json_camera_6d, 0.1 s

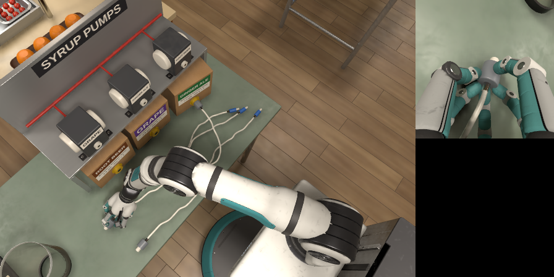R -364 315 1250, -47 68 56, -50 -73 47, 21, tips 0 -21 146, 31 -9 147, 9 19 146, -8 10 142, -12 -4 142. Base. Camera 1321, 4 -38 -93
{"arm": {"position": [-0.364, 0.315, 1.250], "rotation": [-0.728, 0.063, -0.683, -0.503, -0.726, 0.469], "gripper": 0.021, "thumb": [0.000, -0.021, 0.146], "index": [0.031, -0.009, 0.147], "middle": [0.009, 0.019, 0.146], "ring": [-0.008, 0.010, 0.142], "little": [-0.012, -0.004, 0.142]}, "base": [0.000, 0.000, 0.000]}

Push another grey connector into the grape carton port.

{"arm": {"position": [-0.363, 0.315, 1.247], "rotation": [-0.730, 0.067, -0.680, -0.503, -0.726, 0.469], "gripper": 0.006, "thumb": [0.000, -0.016, 0.144], "index": [0.021, -0.007, 0.144], "middle": [0.009, 0.010, 0.142], "ring": [-0.008, 0.011, 0.144], "little": [-0.014, -0.004, 0.143]}, "base": [0.000, 0.000, 0.000]}
